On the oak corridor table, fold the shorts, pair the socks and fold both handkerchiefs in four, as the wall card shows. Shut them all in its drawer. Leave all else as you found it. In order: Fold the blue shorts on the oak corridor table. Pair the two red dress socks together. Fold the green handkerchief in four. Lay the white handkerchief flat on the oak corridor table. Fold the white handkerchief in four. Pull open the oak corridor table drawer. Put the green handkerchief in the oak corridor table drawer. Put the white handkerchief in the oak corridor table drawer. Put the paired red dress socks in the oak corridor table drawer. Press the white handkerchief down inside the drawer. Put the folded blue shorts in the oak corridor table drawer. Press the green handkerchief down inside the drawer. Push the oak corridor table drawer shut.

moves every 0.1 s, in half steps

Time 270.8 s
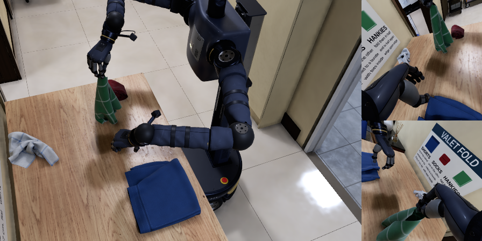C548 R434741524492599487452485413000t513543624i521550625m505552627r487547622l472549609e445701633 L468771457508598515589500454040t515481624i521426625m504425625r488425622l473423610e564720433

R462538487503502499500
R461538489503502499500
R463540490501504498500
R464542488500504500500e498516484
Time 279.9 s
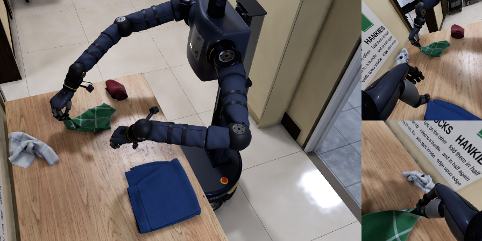C548 R391795511496599489436489424000t513542625i521550626m505552627r487547622l472549609e449732601 L466772463509599513589498454042t515481624i521425625m504424625r488424622l473422610e560721434

R497500503491512490500 L475510559493498497500
R499500504493512491500 L476512557494500498500
R500500500493510491500 L476514555494500498500e460506504
R500500500491510490500 L476516555493498497500e460502504
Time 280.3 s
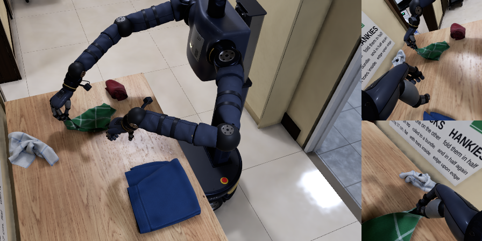C548 R390795511502599483430489430000t513542625i521550626m505552627r487547622l472549609e449733602 L461775475511599509589494455042t515481624i521425625m504424625r488424622l473422610e552723434

R497500501491512490500 L476516555493498497500
R497500503491512490500 L476516555494498498500
R499500504491512490500e496498505 L475518553494498498500
R499500502491510490500 L475520553494500498500
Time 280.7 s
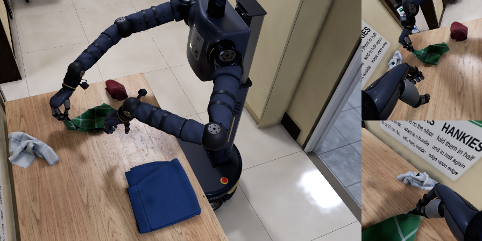C548 R390795512507597476423490437000t513542625i521550626m505552627r487547622l472549609e449734604 L456779486513599504590490457042t515481624i521425625m504424625r488424622l473422610e541725436

R499498502493510491500 L475520553492500499500
R499500502493512491500 L476520551492498499500
R499500502493510491500 L476520551494498498500
R499500502492508493500 L474522550493498495500
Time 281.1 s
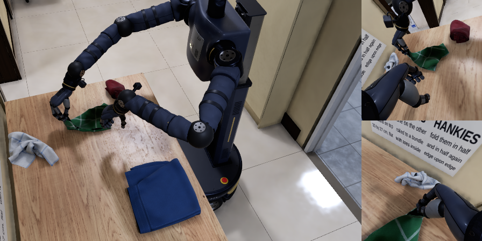C548 R390795511512595470418492443000t513542625i521550626m505552627r487547622l472549609e449735605 L451783497515599499590486458042t515481624i521425625m504424625r488424622l473422610e530728441

R499500502496506494500 L467524552493498495500
R499500502495506496500 L460524553493498495500e434508537
R497500501495506496500 L456526552493498495500e432508542
R499502502497506497500 L455528549493498495500e434512547
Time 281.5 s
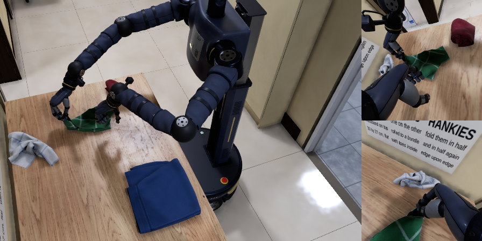C548 R390795512514593466415493448000t513542625i521550626m505552627r487547622l472549609e449735606 L443788508519598495590481460042t515481624i521425625m504424625r488424622l473422610e516730449

R500500500497504497500 L459532544494498493500e443514547
R501500498497504497500 L465534536495498496500e454512542
R501500498498504495500 L476538523495498496500
R503500499497504497500 L487542512495500496500
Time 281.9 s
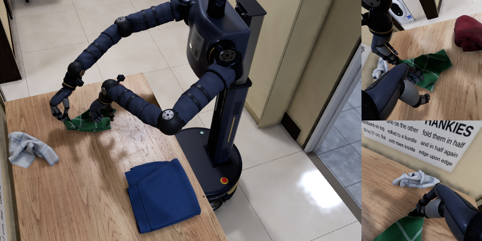C548 R390795511515592463413495450000t513542625i521550626m505552627r487547622l472549609e449736606 L435796516523597491589475463042t515481624i521425625m504424625r488424622l473422610e506733458

L494544504
R499500502 L499542504
L501536503
L500526500
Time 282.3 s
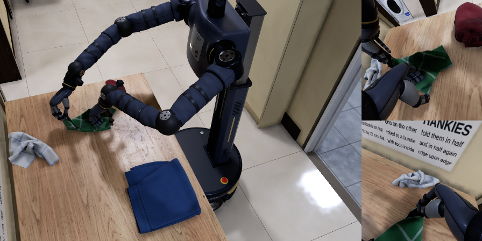C548 R390795512515591462413495451000t513542625i521550626m505552627r487547622l472549609e449736606 L435805516524596490589474463042t515481624i521425625m504424625r488424622l473422610e505738461

L500514500
hold
L503504499
hold
R500500500
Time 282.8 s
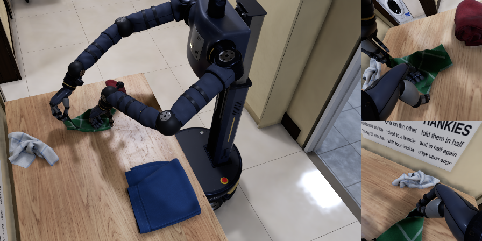C548 R390795512515591462413495451000t513542625i521550626m505552627r487547622l472549609e449736606 L434806516524597490589474463041t515481624i521426625m504425625r488424622l473422610e505739461

Li500498501
R500500500
Li501498501
hold
Li501497500
hold
L503504499
hold
Li500497501
hold
hold
Li500496500
hold
hold
hold
hold
hold
hold
hold
hold
hold
hold
Li500496501
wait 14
Li501496500
hold
hold
hold
hold
hold
hold
Li500496501
hold
hold
hold
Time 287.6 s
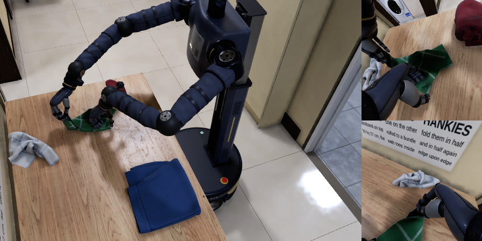C548 R390795512515591462413495451000t513542625i521550626m505552627r487547622l472549609e449736606 L435806516523597490589475463042t515481624i521425626m504424625r488424622l473422610e505738461

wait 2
L500506500501500503500t500497500i499500500m500502500r500503500l500501500
L497506501502500505500t500495500i500505500m500505500r500506500l500503500
L497506501503500508500t500495500i500505500
L497506501503500508500t500496500i500505500m500505500r500506500l500503500
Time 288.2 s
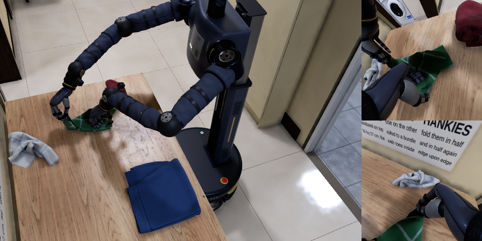C548 R390795512515591462413495451000t513542625i521550626m505552627r487547622l472549609e449736606 L434806517520598492590479462033t515477624i521430625m504429625r488429622l473424610e506739460

L498506499503498508500t500496500i500505500m500505500r500506500l500503500
L498506499502498507500t500496500i500504500m500505500r500506500l500504500
L498506499502500507500t500496500i500504500m500505500r500506500l500504500
L497504501502500505500t500495500i500504500m500505500r500506500l500504500
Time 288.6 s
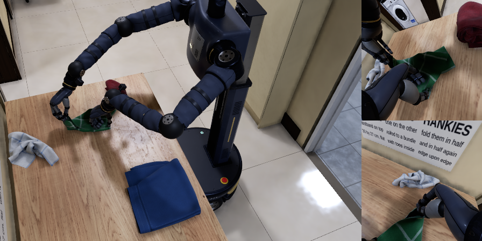C548 R390795512515591462413495451000t513542625i521550626m505552627r487547622l472549609e449736606 L433807517514599494591485462023t515473624i521436625m504435625r488437622l473429610e508741459

L497504501503500503500t500495500i500504500m500505500r500506500l500505500
L496504500501500503500t500495500i500504500m500505500r500506500l500505500
L496504500499500502500t500495500i500504501m500505500r500506500l500506500
L495504502t500495500m500505500r500506500l500506500
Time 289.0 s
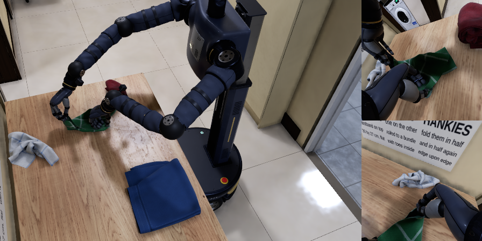C548 R390795512515591462413495451000t513542625i521550626m505552627r487547622l472549609e449736606 L432807517511599495592488462012t515468625i521441625m504441625r487444622l472435610e508741459

L495504502t500495500i500504500m500505500r500506499l500506500
L496504500t500494500i500505500m500505500r500506499l500506500
L496504500t500494499i500505500m500506499r500505500l500506500
L497504501t500493499i500504500m500506499l500506500
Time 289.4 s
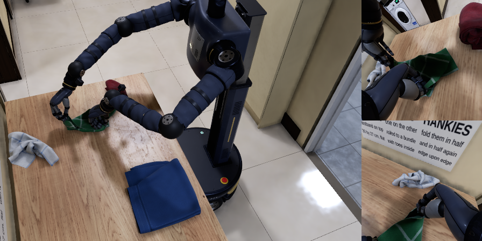C548 R390795512515591462413495451000t513542625i521550626m505552627r487547622l472549609e449736606 L430808518511599495592488462001t515463625i521448625m504446626r487451622l472443610e507741460

L497504501500500500500t500493500i500505500m500506500l500506499
L500504500t500498499i500505499m500505500l500506499
Lt501489497m501503499l501505500
Lt502476491i499512495m501507496
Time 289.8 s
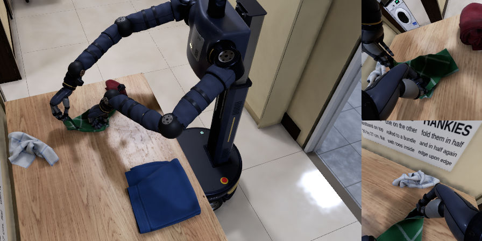C548 R390795512515591462413495451000t513542625i521550626m505552627r487547622l472549609e449736606 L430808518511599495592488462000t515464626i521450625m504450626r487453622l472450609e507742460

Lt504464484i498517492m501509494
Lt504461481i498519491m501510494
hold
Lt504464482
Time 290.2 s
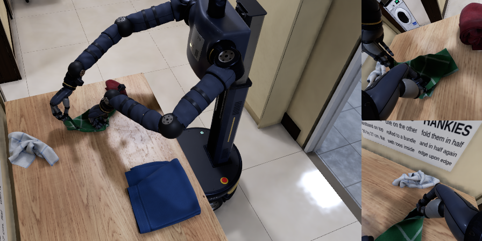C548 R390795512515591462413495451000t513542625i521550626m505552627r487547622l472549609e449736606 L430807518511599495592488462000t515461625i521450626m505450626r487453622l473451610e507741460

hold
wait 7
L501498498
L503492497
L504486495
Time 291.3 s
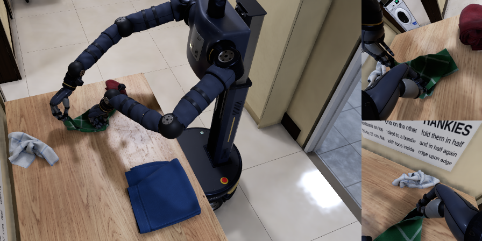C548 R390795512515591462413495451000t513542625i521550626m505552627r487547622l472549609e449736606 L431807518511599495592488462000t515461625i521449626m505450626r487453622l473451610e507741460

L507480494
L507476494
L506476496
L505480498
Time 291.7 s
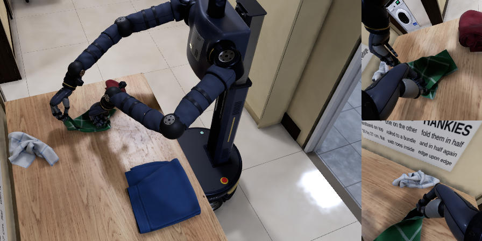C548 R390795512515591462413495451000t513542625i521550626m505552627r487547622l472549609e449736606 L432802517511599495592488462000t515461625i521449626m505450626r487453622l473451610e509739458

R500500500 L506484496
L505488498
L503490499
Le499490497
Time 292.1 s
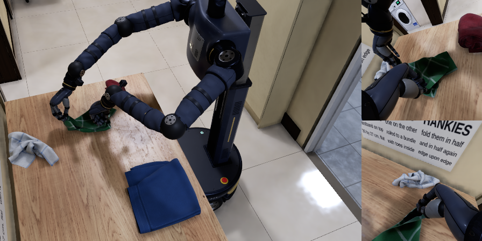C548 R390795511515591462413495451000t513542625i521550626m505552627r487547622l472549609e449736606 L433799516511599495592488462000t515461625i521449626m505450626r487453622l473451610e509738457

hold
hold
hold
hold
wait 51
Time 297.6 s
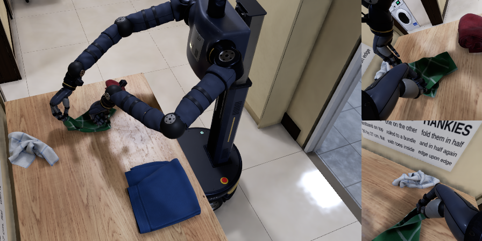C548 R390795511515591462413495451000t513542625i521550626m505552627r487547622l472549609e449736606 L433799516511599495592488462000t515461625i521449626m505450626r487453622l473451610e509737456

R505492504500502500500 L510486497502502501500
R509482505499504497500 L517474494504504501500
R513472510499508497500 L526460489506504502500
R517466511498510499500 L531454486508504501500
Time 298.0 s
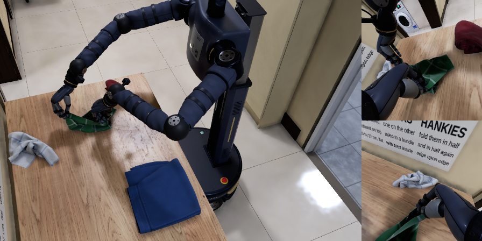C548 R392791513515591461411495455000t514542625i521550626m505552627r487547622l472549609e448734610 L437793514510599498591490460000t515460625i521449626m505450626r487453622l473451610e512735453

R518462514498510499500 L533450483508506501500
R518460514498508499500 L530450484508506501500
R518458514500508500500e491474529 L527450485508506501500
R518458514501510498500e492472525 L525448484508506501500
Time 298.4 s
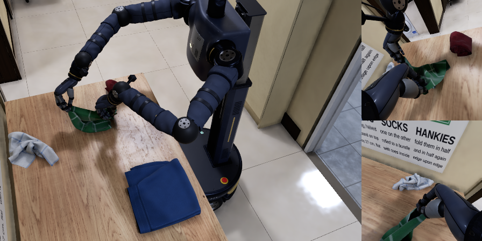C548 R396782516512591460408495461000t514542625i521550626m505552627r487547622l472549609e446729617 L443783511509600503589494455000t515460625i521449626m505449626r487453622l473451610e520731447

R520456514499510497500e494474528 L524448483506506500500
R520454514497508497500e494476526 L519448484506506500500
R519450516497508497500 L519448484506506500500
R519448518498508495500 L517448483504504501500
